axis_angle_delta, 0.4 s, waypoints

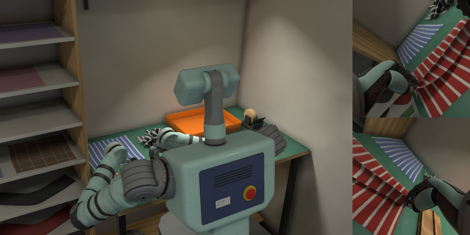R 575 -50 39, 2 0 -100, 100 0 2, 0, tips 13 35 103, 18 46 104, 3 44 105. L 559 160 40, 2 1 -100, -100 0 -2, 0, tips 10 -36 102, 18 -38 104, 7 -44 106. Base. Camera -784 619 1013, 78 -44 -44, -48 -87 2

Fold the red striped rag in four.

right position: -1.3 -0.1 -1.0; rotation: -0.25 -0.97 0.07 0.2; thumb: 0.1 0.9 -0.3; index: -0.1 -0.8 -0.3; middle: 0.0 -0.3 -0.1
left position: -1.8 0.0 -1.0; rotation: -0.36 -0.92 -0.15 0.6; thumb: 0.6 -2.1 -1.0; index: -0.3 1.5 -0.8; middle: -0.3 1.2 -0.6
base: 0.0 0.1 0.0
